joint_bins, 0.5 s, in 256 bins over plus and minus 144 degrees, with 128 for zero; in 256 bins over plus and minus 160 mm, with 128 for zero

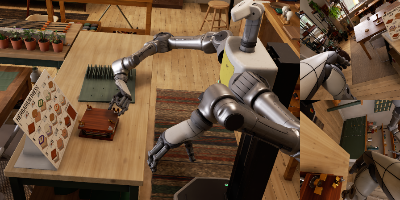R joints 57 49 -58 106 109 -46 -103, 622 -18 121, 50 54 -68, -73 68 0, 31, tips 13 18 134, 16 83 135, 7 47 80, -11 44 71. L joints 127 130 -102 99 -87 80 -172, 403 615 408, 0 -1 -100, -97 -26 0, 104, tips 9 10 133, 25 -112 135, 6 -113 135, -11 -113 131. Torso joints 727. Base. Camera 507 1358 1107, -3 -83 -55, -100 0 6

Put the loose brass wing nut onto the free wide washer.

127 126 128 126 129 127 126 75 128 128 128 128 128 128 128 128 128 128 128 128 128 128 128 128 128 128 128 255 128 128 128 128 128 128 128 128 128 128 128 128 128 128 128 128
